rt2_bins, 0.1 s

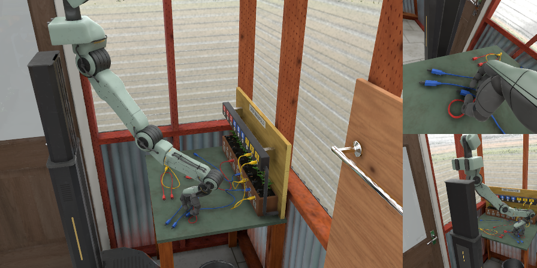R 431 -258 17, -12 -6 -99, -43 90 0, 11, tips 23 35 128, 23 78 130, 8 53 90, -13 48 79. Base. Camera 235 -1622 1121, 17 88 -45, 98 -20 -2

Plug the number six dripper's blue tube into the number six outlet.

0 128 128 124 128 128 128 229 128 128 128 128 128 128 128 128 128 128 128 128 128 128 128
